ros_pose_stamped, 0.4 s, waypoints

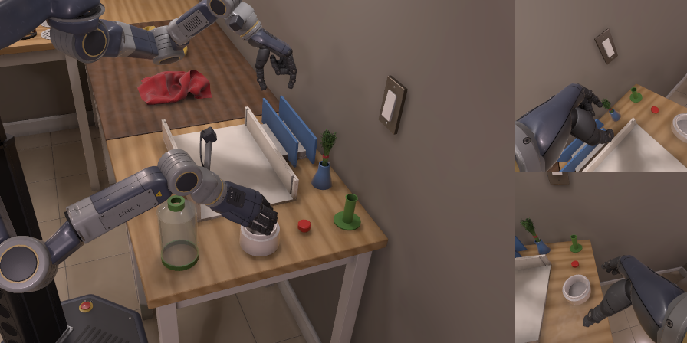R 558 92 178, -17 49 -86, 97 22 -6, 96, tips 15 -12 123, 21 106 124, 4 106 125, -13 107 122, -28 104 102. L 503 407 324, 17 -15 -97, -91 -40 -10, 33, tips 15 -13 125, 15 -79 126, 6 -43 75, -10 -40 66, -21 -39 60. Base. Camera 887 -700 939, -29 74 -61, 92 39 4
right_pose: {position: {x: 0.5584, y: 0.0917, z: 0.1778}, orientation: {x: -0.608, y: -0.748, z: -0.141, w: 0.226}}
right_gripper: {position: 0.0960}
right_thumb: {thumb_x: 0.0150, thumb_y: -0.0121, thumb_z: 0.1231}
right_index: {index_x: 0.0211, index_y: 0.1056, index_z: 0.1242}
right_middle: {middle_x: 0.0040, middle_y: 0.1063, middle_z: 0.1253}
right_ring: {ring_x: -0.0125, ring_y: 0.1067, ring_z: 0.1216}
right_little: {little_x: -0.0281, little_y: 0.1044, little_z: 0.1022}
left_pose: {position: {x: 0.5033, y: 0.4070, z: 0.3242}, orientation: {x: 0.828, y: -0.549, z: 0.112, w: 0.014}}
left_gripper: {position: 0.0335}
left_thumb: {thumb_x: 0.0153, thumb_y: -0.0126, thumb_z: 0.1246}
left_index: {index_x: 0.0150, index_y: -0.0787, index_z: 0.1257}
left_middle: {middle_x: 0.0058, middle_y: -0.0434, middle_z: 0.0746}
left_ring: {ring_x: -0.0100, ring_y: -0.0399, ring_z: 0.0664}
left_little: {little_x: -0.0212, little_y: -0.0393, little_z: 0.0597}
base: {forward: 0.0000, left: 0.0000, turn_left: 0.000}

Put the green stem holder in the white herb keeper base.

right_pose: {position: {x: 0.5938, y: 0.0848, z: 0.0978}, orientation: {x: -0.516, y: -0.738, z: -0.236, w: 0.365}}
right_thumb: {thumb_x: 0.0149, thumb_y: -0.0120, thumb_z: 0.1231}
right_index: {index_x: 0.0211, index_y: 0.1056, index_z: 0.1243}
left_pose: {position: {x: 0.5741, y: 0.3932, z: 0.2642}, orientation: {x: 0.886, y: -0.423, z: 0.186, w: 0.019}}
left_gripper: {position: 0.0247}
left_thumb: {thumb_x: 0.0154, thumb_y: -0.0178, thumb_z: 0.1246}
left_index: {index_x: 0.0153, index_y: -0.0746, index_z: 0.1249}
left_middle: {middle_x: 0.0065, middle_y: -0.0439, middle_z: 0.0751}
left_ring: {ring_x: -0.0101, ring_y: -0.0404, ring_z: 0.0654}
left_little: {little_x: -0.0212, little_y: -0.0383, little_z: 0.0595}
base: {forward: -0.0004, left: 0.0000, turn_left: 0.000}
